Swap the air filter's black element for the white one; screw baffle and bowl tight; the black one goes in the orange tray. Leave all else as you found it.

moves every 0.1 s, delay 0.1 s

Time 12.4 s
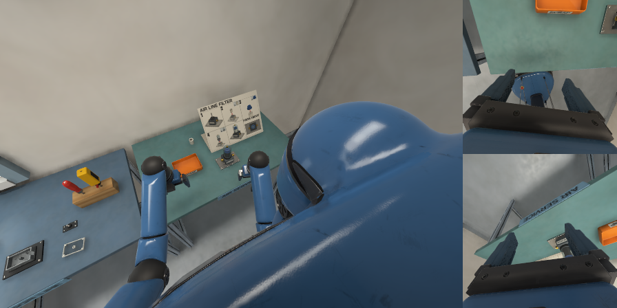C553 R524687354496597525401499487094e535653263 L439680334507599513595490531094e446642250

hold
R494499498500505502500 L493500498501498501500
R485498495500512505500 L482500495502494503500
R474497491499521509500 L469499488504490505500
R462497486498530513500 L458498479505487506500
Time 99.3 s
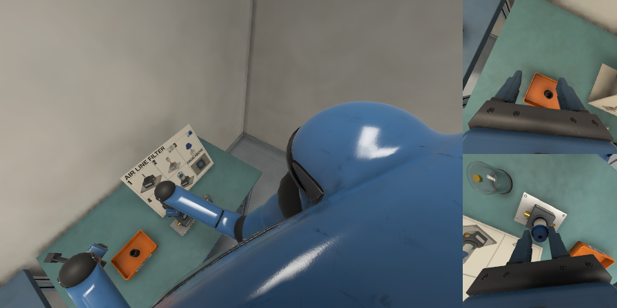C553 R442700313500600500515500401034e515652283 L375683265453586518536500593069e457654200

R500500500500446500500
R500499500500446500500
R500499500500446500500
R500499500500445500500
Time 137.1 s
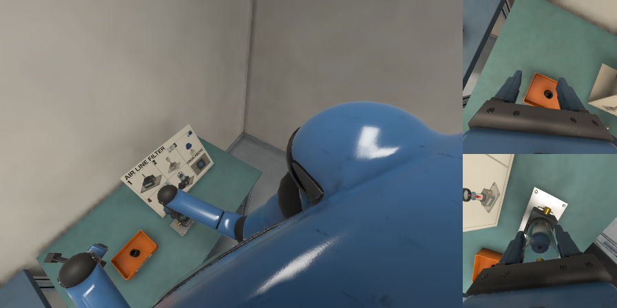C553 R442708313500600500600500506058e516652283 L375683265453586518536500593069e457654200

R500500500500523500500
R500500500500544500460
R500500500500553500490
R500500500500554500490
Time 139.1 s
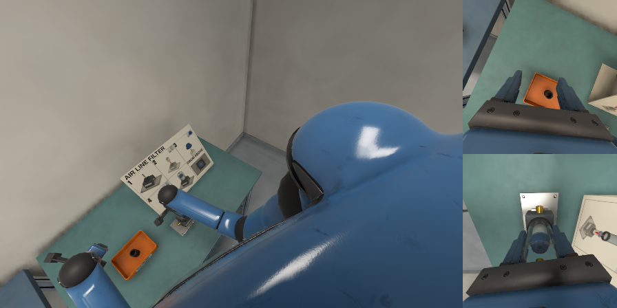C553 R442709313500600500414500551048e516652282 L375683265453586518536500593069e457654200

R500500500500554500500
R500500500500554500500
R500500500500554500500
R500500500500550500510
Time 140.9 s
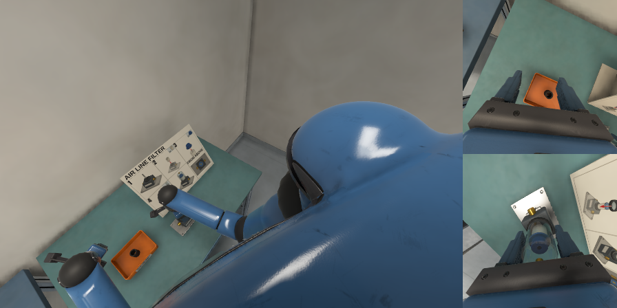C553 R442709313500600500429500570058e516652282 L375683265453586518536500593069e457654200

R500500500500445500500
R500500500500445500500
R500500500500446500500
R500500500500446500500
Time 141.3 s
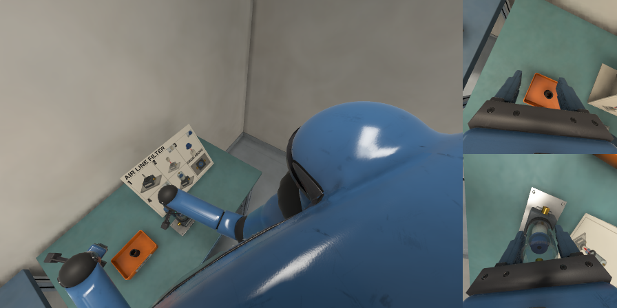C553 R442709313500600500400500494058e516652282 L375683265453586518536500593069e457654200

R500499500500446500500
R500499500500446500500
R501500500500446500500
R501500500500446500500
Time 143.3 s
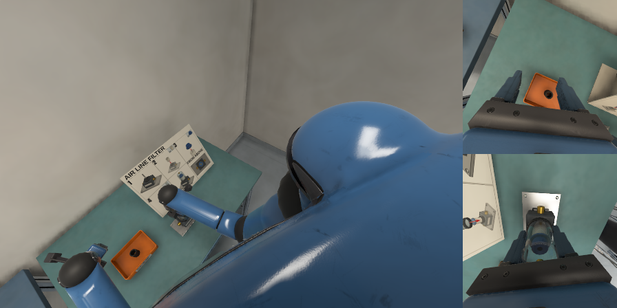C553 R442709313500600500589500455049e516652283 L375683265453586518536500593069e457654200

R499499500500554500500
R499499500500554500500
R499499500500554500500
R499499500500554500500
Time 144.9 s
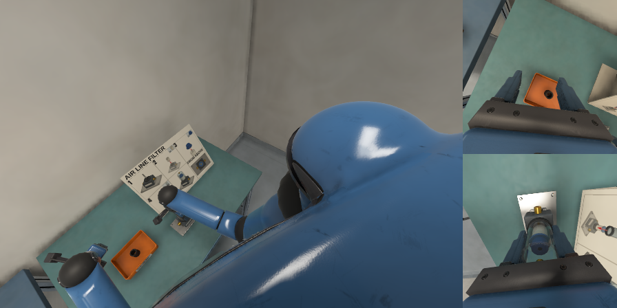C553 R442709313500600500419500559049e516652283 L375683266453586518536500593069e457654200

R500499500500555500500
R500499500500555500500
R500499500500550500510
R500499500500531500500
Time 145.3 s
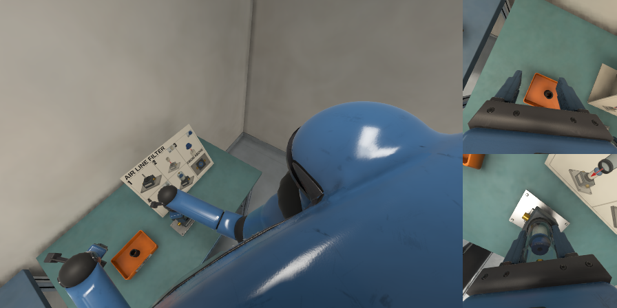C553 R442709313500600500499500600049e516652282 L375683265453586518536500593069e457654200

R500499500500512501500
hold
hold
hold
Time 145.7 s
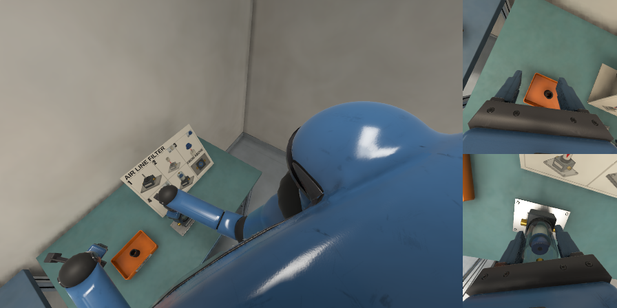C553 R442709313500600500518500598059e516652283 L375683265453586518536500593069e457654200

hold
hold
R500500500500477500500
R501500500500453500500
R500500500500446500500
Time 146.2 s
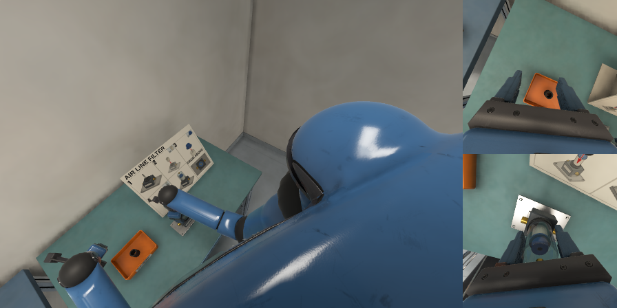C553 R442709313500600500494500600059e516652282 L375683265453586518536500593069e457654200

R500500500500446500500
R500499500500446500500
R500500500500446500500
R500500500500446500500
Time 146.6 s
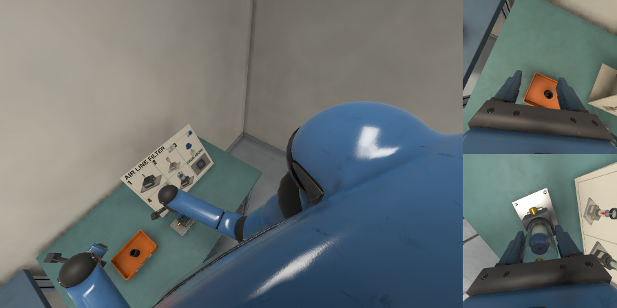C553 R442709313500600500422500563059e516652283 L375683265453586518536500593069e457654200

R500500500500445500500
R500499500500445500500
R501499500500446500500
R501500500500446500500
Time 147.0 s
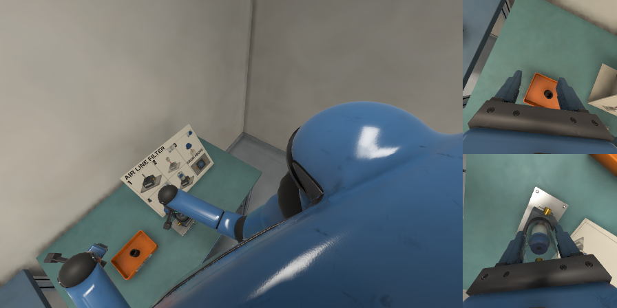C553 R442709313500600500401500484059e516652283 L375683265453586518536500593069e457654200

R500500500500446500500
R500500500500446500500
R500500500500446500500
R500500500500445500500
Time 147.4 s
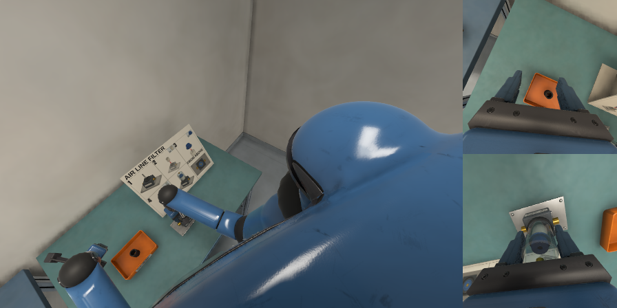C553 R442709313500600500454500411059e516652283 L375683265453586518536500593069e457654200

R500499500500445500500
R500500499500446500500
R500500500500446500500
R500500500500446501500
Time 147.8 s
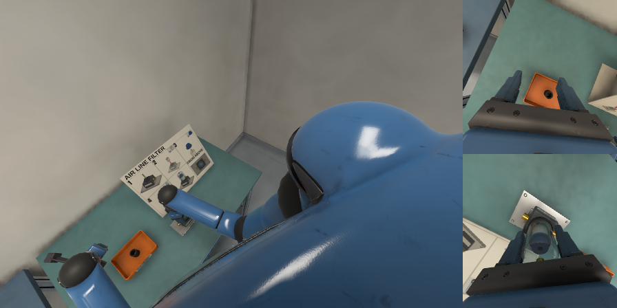C553 R442709313500600499525499403059e516652283 L375683265453586518536500593069e457654200

R500499500500446501500
R501500500501446500500
R500500500501446500500
R500500500500446500500
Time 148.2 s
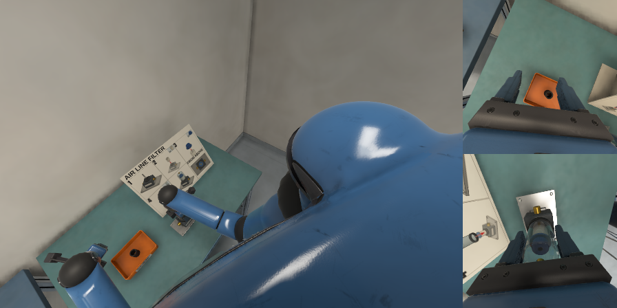C553 R442709313500600500588500453059e516652283 L375683265453586518536500593069e457654200

R500499500500449500460
R500499500500469500460
R500500499500495500460
R500500500500523500460
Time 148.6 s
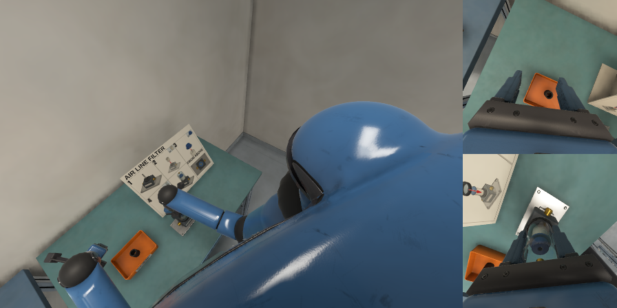C553 R442709313500600500600500509048e516652283 L375683265453586518536500593069e457654200

R500500500500544500490
R500500500500553500490
R500500500500554500490
R499500500500554500500
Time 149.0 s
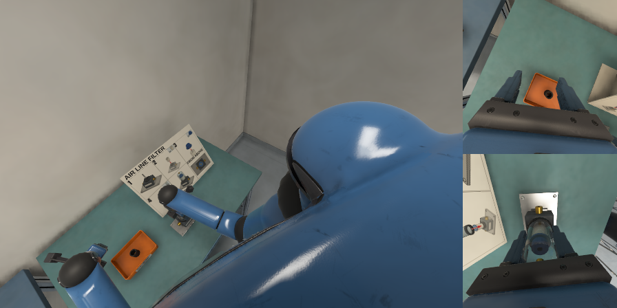C553 R442709313500600500579500438048e516652283 L375683265453586518536500593069e457654200

R499500500500554500500
R499500500500554500500
R499500500500554500500
R499500500500554500500
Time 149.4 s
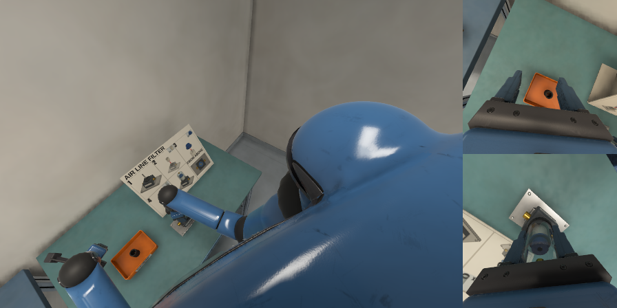C553 R442709313500600500508500400048e516652283 L375683265453586518536500593069e456654200

R499500500500554500500
R499500500500554500500
R499500500500554500500
R499500501500554500500
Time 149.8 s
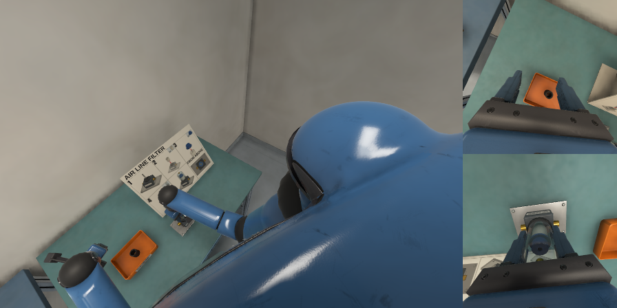C553 R442709313500600500440500420048e516652283 L375683265453586518536500593069e457654200

R499500501500550500500
R499500501500531500500
R499500501500511500500
hold
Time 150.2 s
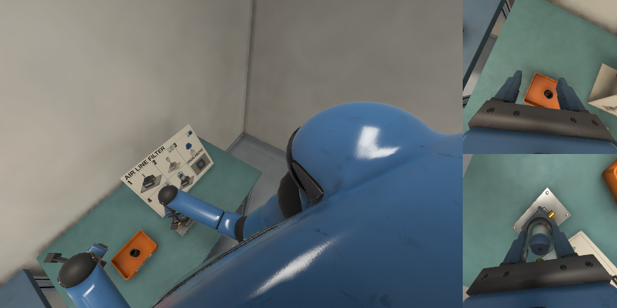C553 R442709313500600500406500466048e516652283 L375683266453586518536500593069e457654200

hold
R499500501500511500500
R500500501500521500500
R500500501500524500500
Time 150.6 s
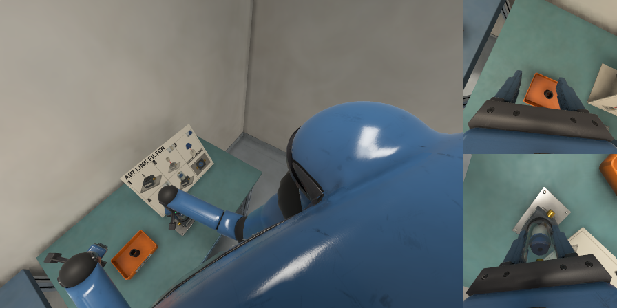C553 R442709313500600500403500478048e516652283 L375683266453586518536500593069e457654200

R500500501500525500500
R500500501500526500500
R500500501500526500500
R500500500500500500500
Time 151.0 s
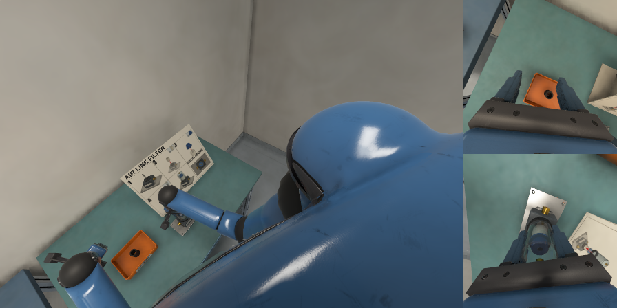C553 R442709313500600500401500511049e516652283 L375683265453586518536500593069e457654200

hold
hold
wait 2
R500500500500500500500
R500500500500505500500
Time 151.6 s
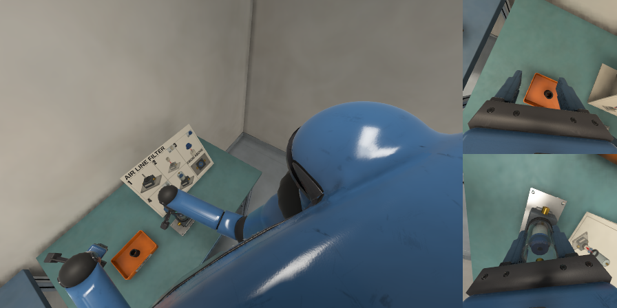C553 R442709313500600500400500509049e516652283 L375683265453586518536500593069e457654200

R500500500500512500500
R500500500500516500500
R500500500500518500500
R500500500500522500500
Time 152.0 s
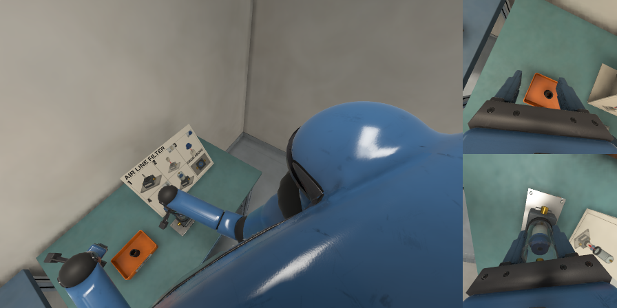C553 R442709313500600500401500517048e516652282 L375683265453586518536500593069e457654200

R500500500500525500521
R500500501500518500500
hold
hold
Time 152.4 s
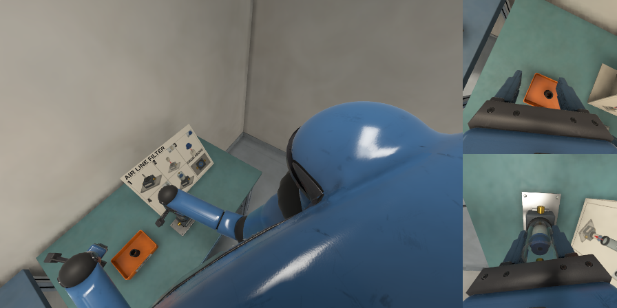C553 R442709313500600500407500537048e516652283 L375683265453586518536500593069e457654200

hold
hold
hold
hold
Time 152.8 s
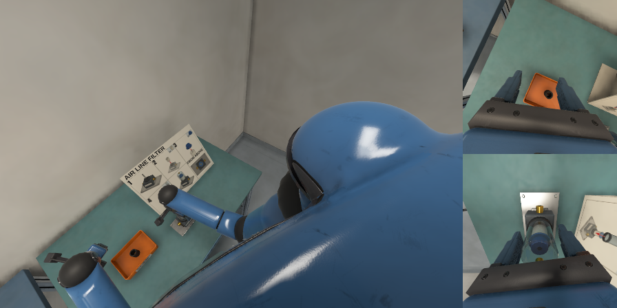C553 R442709313500600500409500541070e516652283 L375683265453586518536500593069e457654200

R500490499501501500500
R500478499500503500500
R500466500500505500500
R500459501500506500500
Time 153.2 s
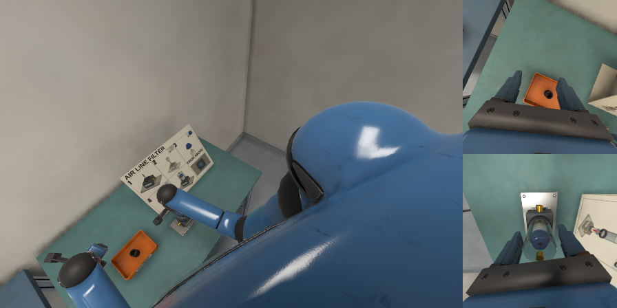C553 R442705313500600500410500543070e516652283 L375683265453586518536500593069e457654200

R502462501500506500500
R504469504501507501500
R507478509503509503500
R511485514504511505503
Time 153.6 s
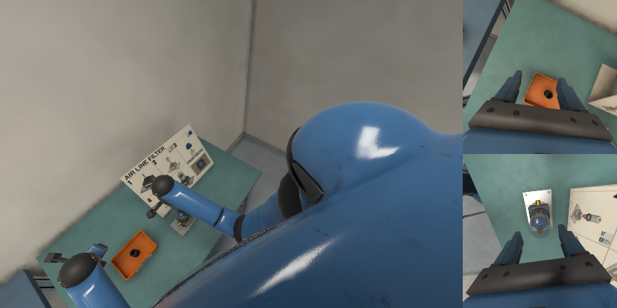C553 R443689314499600501414498552070e514652283 L375683265453586518536500593069e457654200

R515489518505513506500
R516492520506514508505
R517493520506513508500
R517493521505513508500
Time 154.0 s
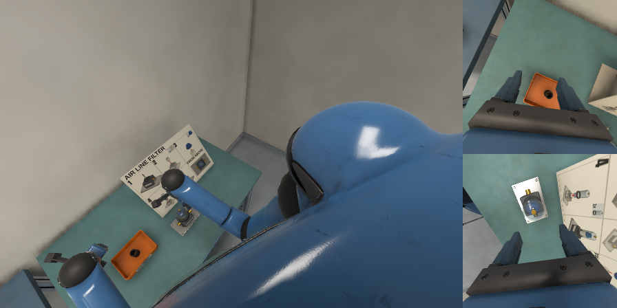C553 R449683322490599509427486566075e521653282 L375683265453586518536500593069e457654200

R516492521505514509500
R516492520505514510503
R516493520504513510500
R516493521504513510500
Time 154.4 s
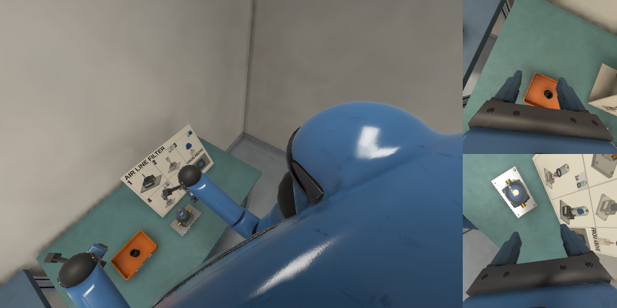C553 R457679332478595521447470580078e531654277 L375683265453586518536500593069e457654200

R516492520504513510500
R516492519503512510500
R513494515502509508500
R509496511502507506503
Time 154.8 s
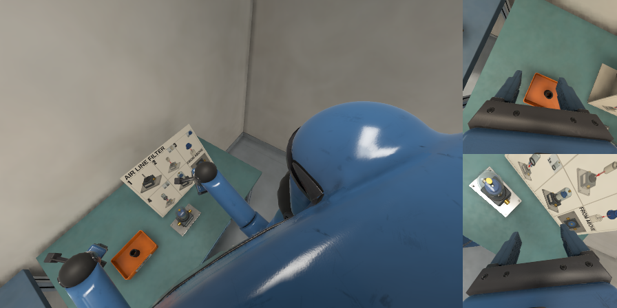C553 R463676340469591529466461586078e536654273 L375683265453586518536500593069e457654200

R504498505
R501499501
hold
hold
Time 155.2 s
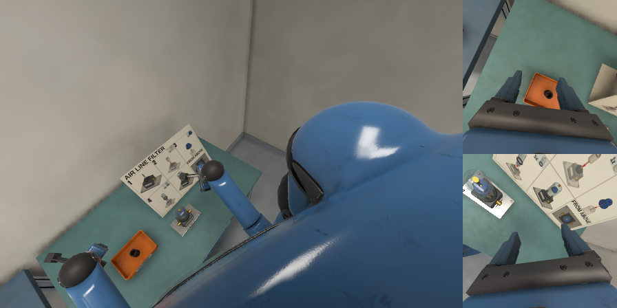C553 R465675343466588533474458587081e537654271 L375683265453586518536500593069e457654200

hold
hold
hold
hold
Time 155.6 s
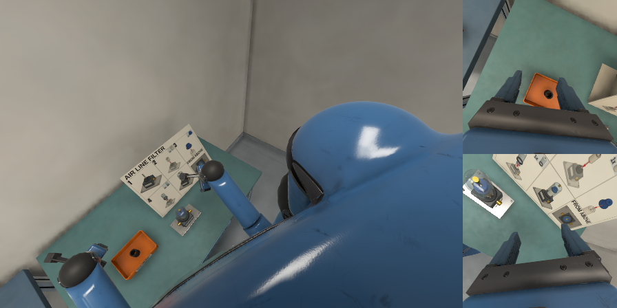C553 R465675343466588533474458587081e537654271 L375683265453586518536500593069e457654200

hold
hold
hold
hold
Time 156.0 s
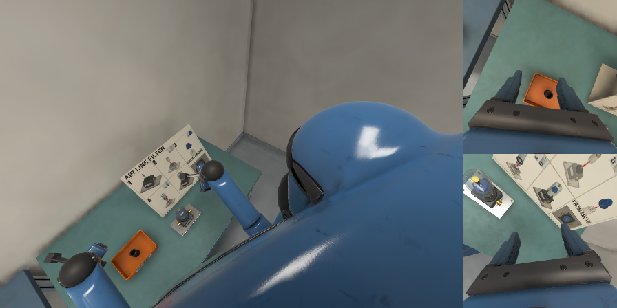C553 R465675343466588533474458587081e537654271 L375683265453586518536500593069e457654200

done
